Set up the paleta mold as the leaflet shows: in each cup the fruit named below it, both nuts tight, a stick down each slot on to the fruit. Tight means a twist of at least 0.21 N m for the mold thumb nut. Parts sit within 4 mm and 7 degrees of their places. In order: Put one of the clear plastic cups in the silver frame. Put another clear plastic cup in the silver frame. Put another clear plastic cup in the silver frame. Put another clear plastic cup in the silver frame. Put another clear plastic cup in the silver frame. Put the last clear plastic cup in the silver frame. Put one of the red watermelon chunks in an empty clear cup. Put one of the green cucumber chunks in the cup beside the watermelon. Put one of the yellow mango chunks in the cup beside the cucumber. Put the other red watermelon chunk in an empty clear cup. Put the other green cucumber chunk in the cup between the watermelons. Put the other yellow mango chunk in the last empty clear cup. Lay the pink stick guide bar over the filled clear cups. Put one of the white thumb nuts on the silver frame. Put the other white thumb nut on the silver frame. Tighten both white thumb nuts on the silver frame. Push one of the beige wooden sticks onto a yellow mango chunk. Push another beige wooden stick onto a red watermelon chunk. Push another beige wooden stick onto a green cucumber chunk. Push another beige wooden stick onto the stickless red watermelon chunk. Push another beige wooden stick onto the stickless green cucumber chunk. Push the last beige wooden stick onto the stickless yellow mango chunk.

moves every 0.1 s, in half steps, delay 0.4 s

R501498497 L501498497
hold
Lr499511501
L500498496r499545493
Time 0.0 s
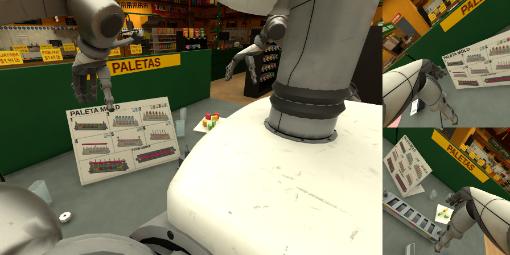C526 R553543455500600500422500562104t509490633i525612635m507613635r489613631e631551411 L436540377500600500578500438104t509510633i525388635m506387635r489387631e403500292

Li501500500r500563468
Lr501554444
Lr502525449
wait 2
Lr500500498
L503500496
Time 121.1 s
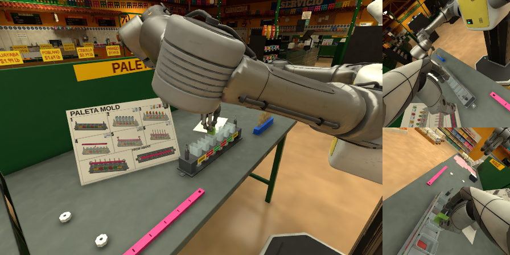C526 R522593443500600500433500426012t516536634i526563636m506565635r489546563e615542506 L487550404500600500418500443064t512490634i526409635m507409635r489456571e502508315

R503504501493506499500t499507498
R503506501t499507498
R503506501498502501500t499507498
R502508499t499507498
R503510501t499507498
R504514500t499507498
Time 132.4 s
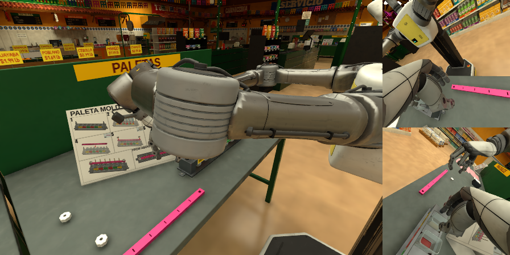C526 R505596422498600500438499422027t515529634i526572635m507573635r489543569e595545488 L480586371500600501401500510044t514480634i526419635m506419635r489456572e501520307

R564460503 L488576432499544503500
R564460503 L491570442499536503500
R566460502 L492558457497528504500
R567460504500500496500 L495542473499518503500
R567462504 L499530485499510503500
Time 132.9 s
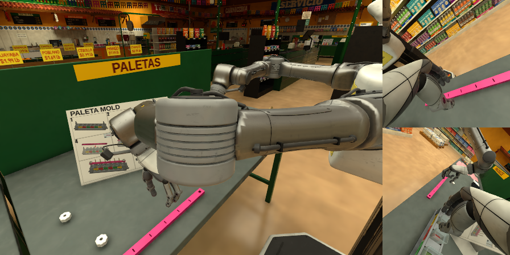C526 R521585423498600500437499422027t515529634i526572635m507573635r489544571e604537497 L476609352501600501414500551044t514479634i526419635m507419635r489456572e502527303

R564462503 L502514495
R564462503
R562462502
R557464502
R544474502 L500498500500500500500
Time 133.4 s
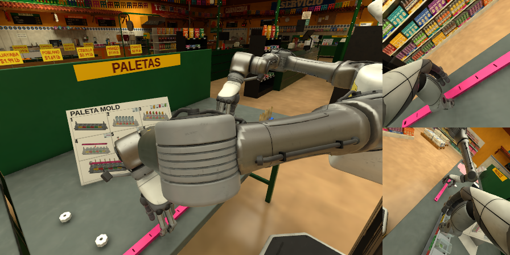C526 R538575424499600501437500422027t515529634i526572635m507573635r489544571e615530505 L474622343500600500426500567043t514479634i526419635m507419635r489456572e502533300

R530484503
R516490501
hold
hold
hold
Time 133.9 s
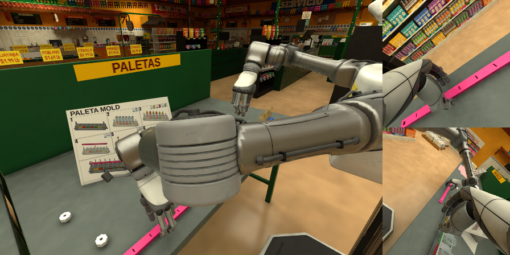C526 R552566425499600501437500422027t515529634i526572635m507573635r489544571e625524510 L474622343500600500426500567044t514479634i526419635m507419635r489456572e502533300

L503504501t500497500i500503500m500503500
L500510500t501496500i500505500m500505500
L500516500t501496500i500505500m500505500
L503518501t501496500i500505500m500505500
L503514501t501496500i500505500m500505500
L502510499i500505500m500505500
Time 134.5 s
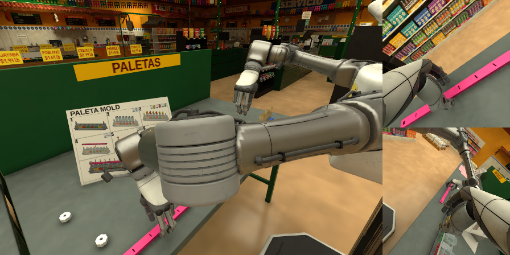C526 R553566425500600500437500422027t515529634i526572635m507573635r489544571e626523511 L474623343500600500426500567043t514479634i526420635m507420635r489456572e502533301

Lt501496500i500505500m500505500
Li500505500m500505500
R502500499 Lt501496500i500505500m500505500
Lt501496500i500505500m500505500
Lt501495500i500506500m500501500
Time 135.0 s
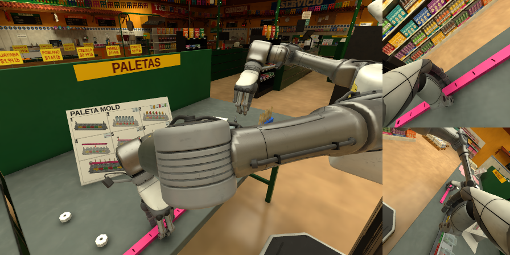C526 R553566425500600500437500422027t515529634i526572635m507573635r489544571e626523511 L473627343500600500426500567028t515473634i526428635m507428635r489456572e501536302

Lt500499500i500502500m500501500
Lt501491498i499504498m500504498r500500499
L503502501t501484495i498507497m500508496r500500497
L503488501t502478493i498510496m500510495
L504468500t502479494r500500497
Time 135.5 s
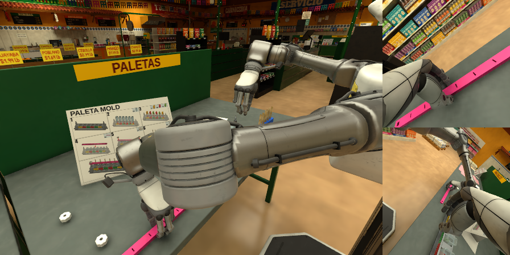C526 R553566425500600500437500422027t515529634i526572635m507573635r489544571e626523511 L473627343500600500426500567021t515471635i526433636m507433636r489456572e501536302

L508442507t502480494i499510497m499510496r500500497
L514422518t502480494r500500497
L523420542t502480494r500500497e497470515
L533426564t502480494r500499497e490474530
L542446582t502480494r500499497e485488541
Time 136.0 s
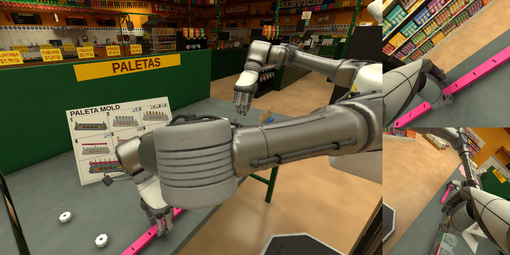C526 R552566425500600500437500422027t515529634i526572635m507573635r489544571e626523511 L473624343500600500426500567019t515469634i525434635m507434635r489456569e502534301

L549464592t502480494r500499497e479502556
L552474597t502480494r500499497e477504565
L552478599t502480494
L552478599t502480494r500499498
L552478597t501480494r500499499
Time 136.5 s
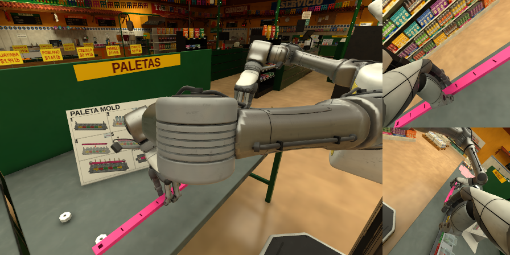C526 R553566425500600500437500422027t515529634i526572635m507573635r489544571e626523511 L480606356499600500426499567019t515469634i526434635m507434635r489455564e501527304

L553478596t501480494
L554478598t501480494e489502589
L552478597t501480494e493500589
L552478597t501480494e498498593
L552478597t501480494
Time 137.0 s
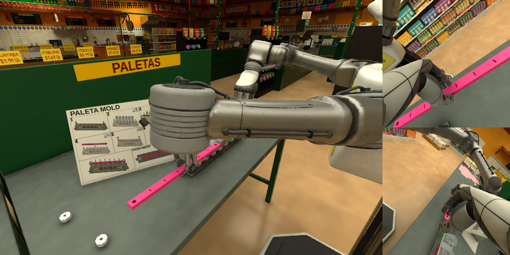C526 R553566425500600501437500422027t515529634i526572635m507573635r489544571e626523511 L493600383499600499426500567019t515469634i526434635m507434635r489454560e496528322

L552478597t501480494
L552478597t501480494
L552478597t501480494e518500598
L552480595t501480494e525494597
L551480593t501480494
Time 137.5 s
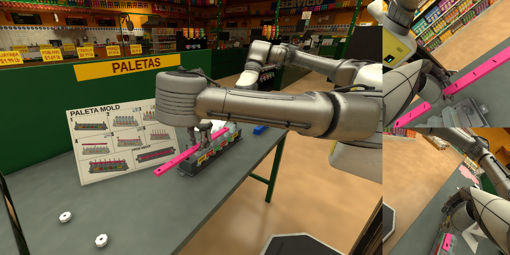C526 R553566425500600501437500422027t515529634i526572635m507573635r489544571e625523511 L507594410500600499426500567019t515469634i526434635m507434635r489454560e495528346

L545486585t501480494
L539494572t501480494
L527504549t501480494
L514510527t501480494
L505508509t501480494
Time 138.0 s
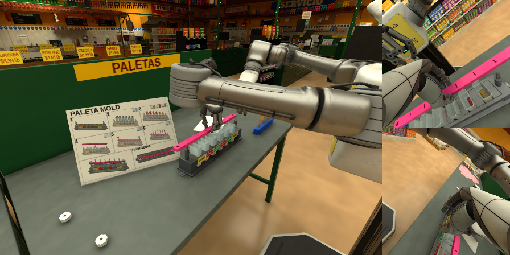C526 R553566425500600501437500422027t515529634i526572635m507573635r489544571e625523511 L521589436500600499426501567019t515469634i526434635m507434635r489454560e500527372

Lt501480494
Lt501480494
Lt501480494
Lt501480494
Lt501480494
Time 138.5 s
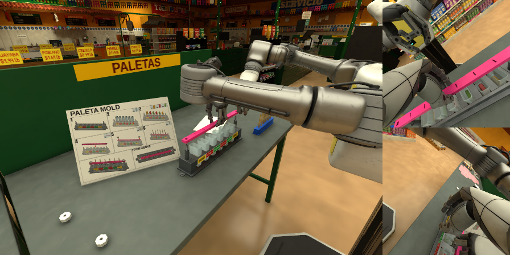C526 R553566425500600500437500422027t515529634i526572635m507573635r489544571e625523511 L527590449500600499426500567019t515469634i526434635m507434635r489454560e505530384

Lt501480494m499509497
Lt501480494
L501498497t501480494
Lt501480494
Lt501480494
Lt501480494
Lt501480494
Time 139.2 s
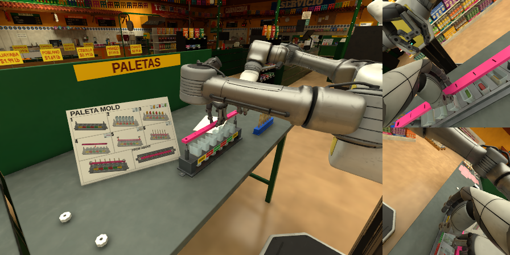C526 R553566425500600500437500422027t515529634i526572635m507573635r489544571e626523511 L527590449500600500426500567019t515469634i526434635m506434635r489454560e505530384

L504500496500502500500t501480494
L504506496t501480494e503500505
L504510498t501480494
L504506498t500480494
Lt500480494
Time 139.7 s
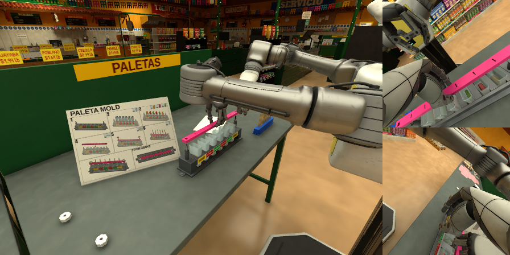C526 R553566425500600500437500422027t515529634i526572635m507573635r489544571e626523511 L527590449500600500426500567019t515469634i526434635m506434636r489454560e505530384

Lt500480494
L502498499t500480494
Lt500480494
L502500499t500480494
L502502499t500480494
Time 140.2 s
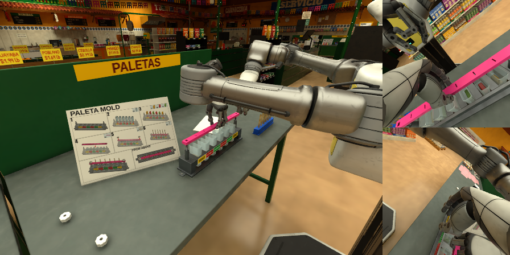C526 R553566425500600500437500422027t515529634i526572635m507573635r489544571e626523511 L527592448500600500426500567019t515469634i526434635m506434636r489454560e505530384

L502502499t500480494
L502502499t500480494
L501504497t500480494
L501506497t500480494
L502508499t500480494
L502508499t500480494
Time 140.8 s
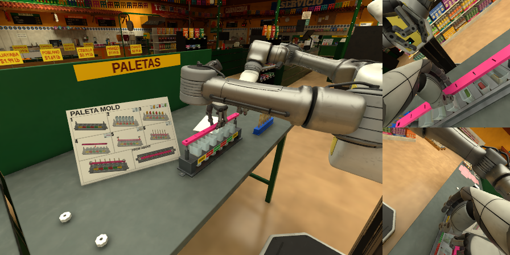C526 R553566425500600500437500422027t515529634i526572635m507573635r489544571e626523511 L527593448500600500426500567019t515469634i526434635m506434636r489454560e505530384

Lt500480494
Lt500480494m500510496
Lt500480494
L502498499t500480494
Lt500480494
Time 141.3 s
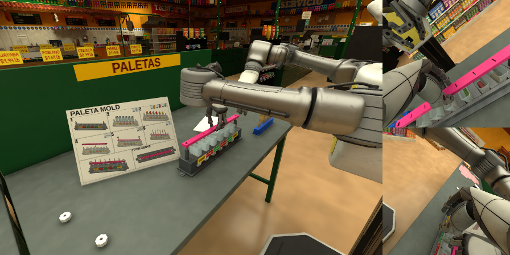C526 R553566425500600500437500422027t515529634i526572635m507573635r489544571e626523511 L527596448500600500426500567019t515469634i526434635m506434636r489454560e505532384

L501502497t500480494
L501508497t500480494
L502514499502502499500t500480494
L502516499t499480494
L501514497t499480494
L501512497t499480494
L502508499t499480494
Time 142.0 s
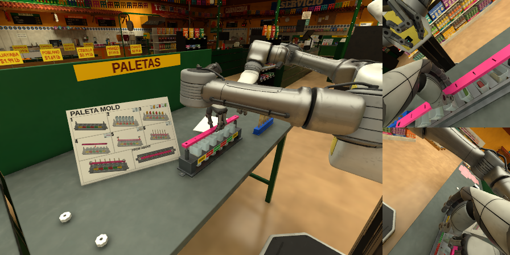C526 R553566425500600500437500422027t515529634i526572635m507573635r489544571e626523511 L527597448500600500426500567019t515469634i526434635m507434636r489454560e505533384

L502504499t499480494
Lt499480494
Lt499480494
Lt499480494
R506494504 Lt499490497i499505498m500505498
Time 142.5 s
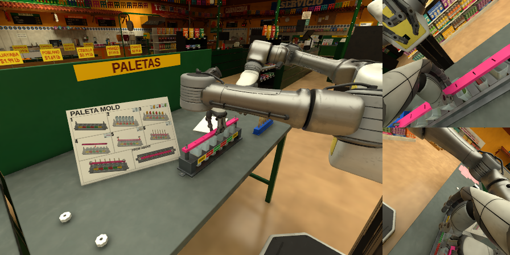C526 R553566425500600500437500422027t515529634i526572635m507573635r489544571e626523511 L527601448501600500427500568019t515469634i526434635m507434636r489454560e505535384

R516488514 L502502499t500501500i500501500m500501500
R528478528 Li500499500m500499500
R539470541
R546464546499500498500 L502500499t500501500i500499500m500499500
R548462550e571480520 Li500499500m500499500
R549462552e573478517 Lt499505500i500494500m500495500
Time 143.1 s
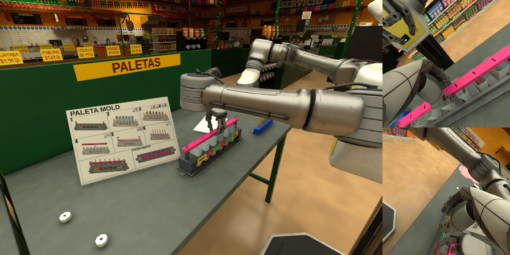C526 R555564427500600501437500422027t515529634i526572635m507573635r489544571e628522512 L527601448501600500427500568021t515471634i526433636m507434636r489454560e505536384

R549460552 L502496499t499507500i500488500m500488499r500502505
R548460550 L501488497t498509500i500483500m500487500r500503507
R548462550 L501474497t498510500i499486500m500488500r500502508e503482505
R549460549 L500458491500494500500t499506500i500494500r500501506
R550460551 L495442480500488500500i500499500r500500504
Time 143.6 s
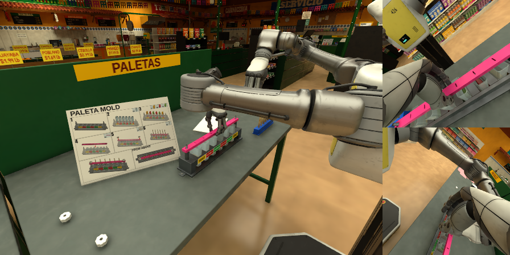C526 R567554441500600500437500422027t515529634i526572635m507573635r489544571e646517517 L527601449501600500427500568028t515474634i526430635m507430636r489454560e505536384

R548462550 L484446459499474498500t500499500i500501500
R544462547 L471466434499454498500t500499500r500500501
R535468538 L462490416500440500500r500500501e463482382
R524476526 L459508406500436500500e468488370
R514486515 L460518404499434498500e477496366
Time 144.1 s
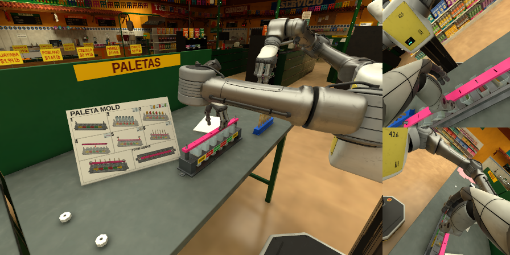C526 R581544456499600500437499422027t515529634i526572635m507573635r489544571e666514519 L526591446500600500422500563052t513484634i526415636m507416636r489457570e504530381

R507494505 L459522406501434497500e488498358
L457522407501434497500e500494363
L456520408499432498500
L455520411500434500500
L454520413500434500500
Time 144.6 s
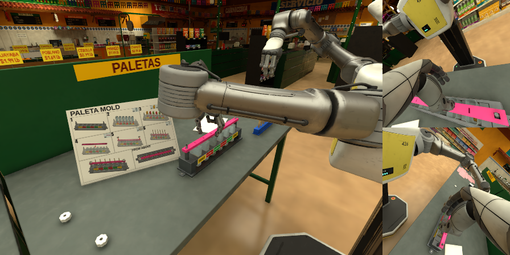C526 R588538464500600500437500422027t515529634i526572635m507573635r489544571e678513518 L516591423500600500401500511051t513483634i525415636m507416636r489456571e495525349

L453520416500434500500
L451518417500436500500
L448518419500436500500e545478412
L445520422500434500500
L442520426501434502500
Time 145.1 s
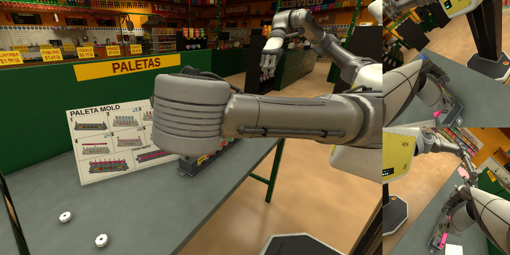C526 R588538464500600500437500422027t515529634i526572635m507573635r489544571e678513518 L503597399500600500414500449051t513483634i525415636m507416636r489456571e499523312

L442520426501434502500
L439518428500434500500
L435520430498434501500
L432520436499436503500
L428518438499436503500
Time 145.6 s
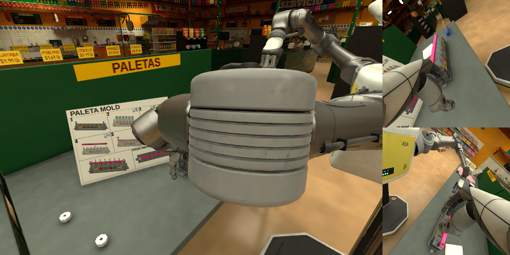C526 R588538464500600500437500422027t515529634i526572635m507573635r489544571e678513518 L487603378501600500461501408051t513483634i525415636m507416636r489456571e512518287

L425518440499434503500
L423520440499434503500
L420520444499434503500
L420520444499434503500
L424520447500436504500
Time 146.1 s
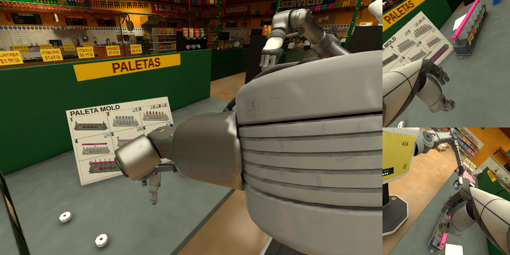C526 R588538464500600500437500422027t515529634i526572635m507573635r489544571e678513518 L468608359501600500523500403051t513483634i525415636m507416636r489456571e521516277

L426520448500438504500
L434520455499446503500
L443520464499456503500
L461522475499468503500
L477520485499480503500
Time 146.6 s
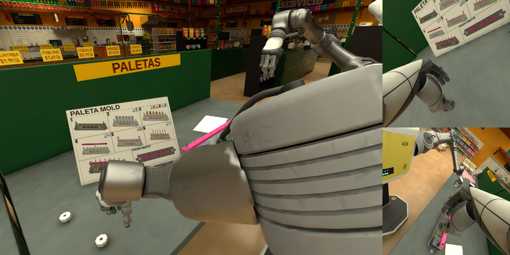C526 R588538464500600500437500422027t515529634i526572635m507573635r489544571e678513518 L446615343501600501575499434051t513483634i525415636m507416636r489456571e521518275

L490514494497490504500e489510510
L497504499e491504509
hold
hold
hold
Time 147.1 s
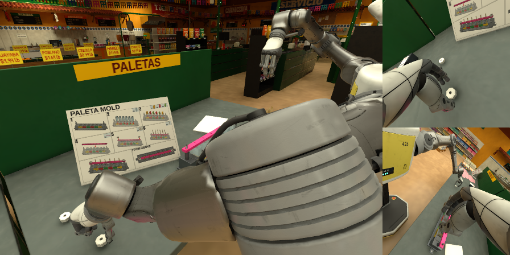C526 R588538464500600500437500422027t515529634i526572635m507573635r489544571e678513518 L435621335501600501592500461051t513483634i525415636m507416636r489456571e518524277

hold
hold
L504496503
hold
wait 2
L501504497t501496500i500504500m500504500
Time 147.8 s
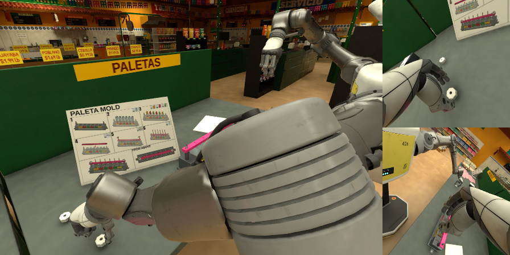C526 R588538464500600500437500422027t515529634i526572635m507573635r489544571e678513518 L434621335500600500592500462051t513483634i525415636m507416636r489456571e517524278

L500512496502498499500t501495500i500505500m500506500
L503518496t501495500i500505500
L504520498t501496500i500505500m500506500
L503516501t501496500i500505500m500506500
L503510501t501496500i500505500m500506500
L503504501t501496500i500506500m500506500
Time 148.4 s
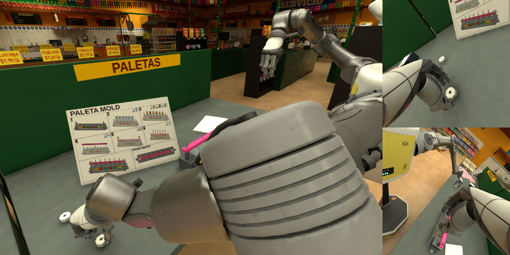C526 R588538464500600500437500422027t515529634i526572635m507573635r489544571e678513518 L434623335500600501593500463043t514479634i525419636m507420636r489456571e517525279

L503500501t501496500i500505500m500506500
Lt501496500i500506500m500506500
Lt501495500i500506500m500506500
Lt500500499i500506500m500500499
Lt501495499i500502499m500503499
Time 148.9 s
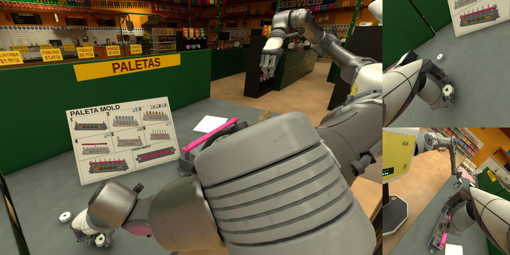C526 R588538464500600500437500422027t515529634i526572635m507573635r489544571e678513518 L434627335500600501593500463029t515474634i525427636m507429636r489456571e516527279

Lt501486496i499505498m500506497r500500498
L504498500t502477494i498508497m499510496r500500497
L506484504t502477494i498510497m499510496r500500497
L509470509500498500500t502478494r500500497
L523460528500494500500t502479494i499511496m500510496r500500497
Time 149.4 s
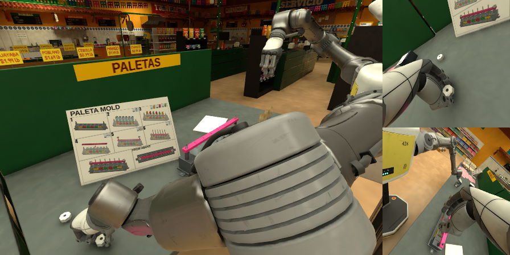C526 R588538464500600500437500422027t515529634i526572635m507573635r489544571e678513518 L434627335500600501593500463025t515473634i526432636m507432635r489456571e516527279

L541456549498490501500t502480494r500500497
L554456567498488501500t501479494r500500497
L561460577500486500500t501479494r500499497
L563462580500484500500t501479494r500499497
L563462580500484500500t501479494r500499497
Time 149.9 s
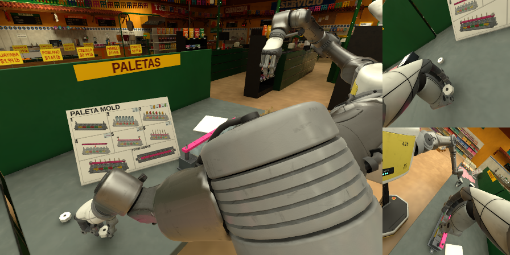C526 R588538464501600500437500422027t515529634i526572635m507573635r489544571e678513518 L438621339500600501594500465022t515470634i526431635m507432635r489456566e517524278

L564462582499486498500t501479494r500499498e475504531
L566464581499486498500t501479494e471504540
L566462581499484498500t501479494r500498499
L564464582499484498500t501479494
L564464582499486498500t501479494
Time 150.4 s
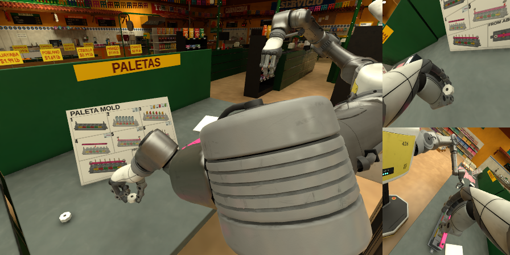C526 R588538464501600500437500422027t515529634i526572635m507573635r489544571e678513518 L454610360499600500598501479022t515470634i526432635m507432635r489455562e516523280

L564464582500484500500t501479494
L564462582500484500500t501479494
L564464582499486498500t501479494
L564464582499486498500t501479494e462506602
L563466580499484498500t501479494e467500607
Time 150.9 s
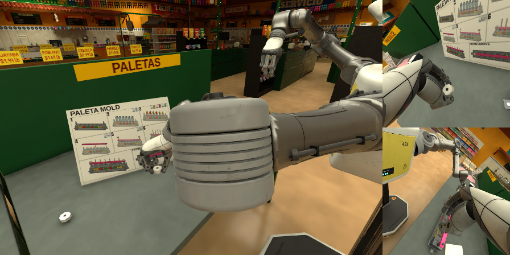C526 R588538464501600500437500422027t515529634i526572635m507573635r489544571e678513518 L471600382500600501600500494022t515470634i526432635m507432635r489453560e507526292

L558474574497486499500t501479494e473504606
L550484562497488499500t501479494e481506595
L535496543t501479494
L521506523500496500500t501479494
L509506509t501479494
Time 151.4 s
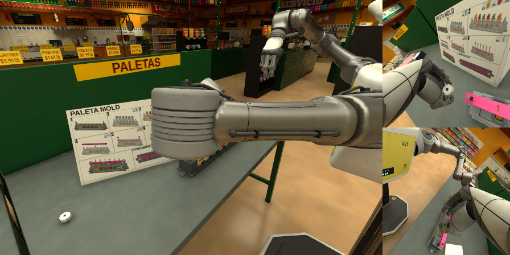C526 R588538464501600500437500422027t515529634i526572635m507573635r489544571e678513518 L488591404500600501600500509022t515470634i526432635m507432635r489453560e497528316

Lt501479494
Lt501479494
Lt501479494
Lt501479494
Lt501479494
